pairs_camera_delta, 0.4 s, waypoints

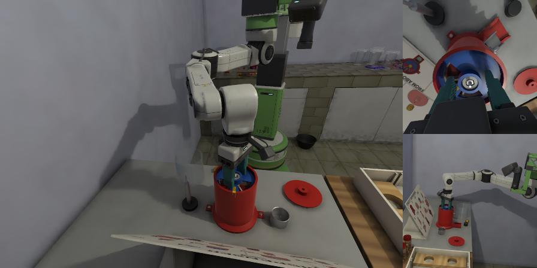R 97 120 517, 7 85 52, 67 -43 61, 54. Base. Camera 536, -7 -86 -51

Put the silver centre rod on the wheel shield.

position x=-21 y=-35 z=-16 rotation rx=-0.8 ry=-8.6 rz=-5.1 grip=-10 | base forward=+0 left=+0 turn_left=+0.0
